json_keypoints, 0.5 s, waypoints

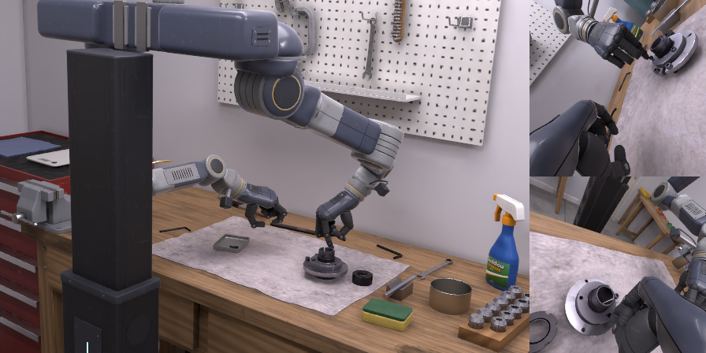R 492 -128 69, 0 0 -100, -78 63 0, 0, tips 21 44 80, 17 48 124, 6 44 74, -10 40 66, -22 39 60. L 495 71 72, 42 1 -91, -61 74 -27, 8, tips 17 -30 106, 18 -64 108, 7 -43 74, -10 -40 66, -21 -39 60. Base. Camera -932 -956 677, 78 57 -26, 60 -80 4
{"right": {"points": [492.4, -127.6, 189.1, 499.7, -134.0, 69.1, 484.1, -121.5, 69.2], "thumb": [21.0, 43.9, 80.3], "index": [17.4, 47.5, 124.1], "middle": [6.1, 43.6, 74.5], "ring": [-10.0, 40.0, 66.0], "little": [-22.1, 38.5, 59.8]}, "left": {"points": [445.2, 69.7, 180.9, 486.6, 81.2, 67.9, 503.7, 60.4, 75.5], "thumb": [17.3, -30.3, 106.1], "index": [17.9, -63.6, 108.1], "middle": [6.6, -43.1, 74.0], "ring": [-10.1, -40.0, 65.8], "little": [-21.3, -38.7, 59.6]}, "base": [0.0, 0.0, 0.000]}

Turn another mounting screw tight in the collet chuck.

{"right": {"points": [485.7, -128.1, 179.6, 491.0, -137.5, 59.7, 480.1, -120.8, 59.5], "thumb": [21.5, 43.9, 80.3], "index": [16.6, 48.5, 124.4], "middle": [6.1, 43.6, 74.4], "ring": [-10.1, 40.0, 65.9], "little": [-22.2, 38.5, 60.3]}, "left": {"points": [445.1, 70.5, 180.7, 486.3, 82.3, 67.7, 503.8, 61.0, 75.5], "index": [17.9, -63.0, 108.3], "middle": [6.6, -43.1, 74.1], "ring": [-10.1, -39.9, 65.8], "little": [-21.0, -38.8, 59.6]}}
